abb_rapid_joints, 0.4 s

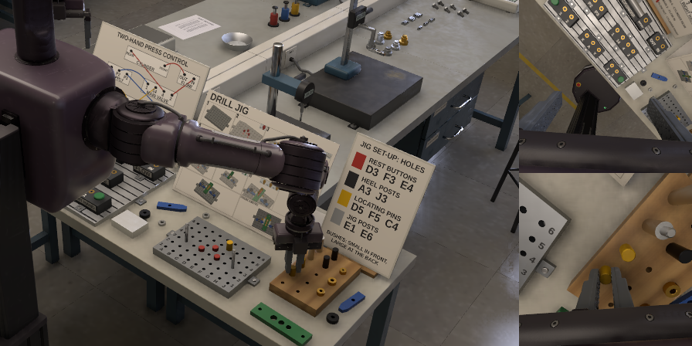R joints 81 68 -116 89 -55 -3 -108, 424 -417 49, 0 0 -100, 64 -77 0, 15. L joints 166 49 -136 124 -83 46 -172, 368 249 454, 0 0 -100, 64 -77 0, 110. Torso joints 874. Base. Camera -858 -992 1274, 73 39 -57, 52 -85 8
T_ROB_R: MoveAbsJ [81.4,67.5,-116.5,89.4,-55.4,-3.1,-108.2], vmax, fine, tool0;
T_ROB_R: g_MoveTo 14.5;
T_ROB_L: MoveAbsJ [166.0,48.7,-136.1,123.6,-83.3,45.6,-172.2], vmax, fine, tool0;
T_ROB_L: g_MoveTo 110.0;
Set_torso [874.4];
Set_base [0.0,0.0,0.0];

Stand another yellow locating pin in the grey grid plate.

T_ROB_R: MoveAbsJ [83.2,68.9,-115.7,91.3,-57.8,-3.4,-107.8], vmax, fine, tool0;
T_ROB_R: g_MoveTo 7.5;
T_ROB_L: MoveAbsJ [166.1,48.7,-136.1,123.7,-83.3,45.6,-172.2], vmax, fine, tool0;
Set_base [-0.2,0.0,0.0];
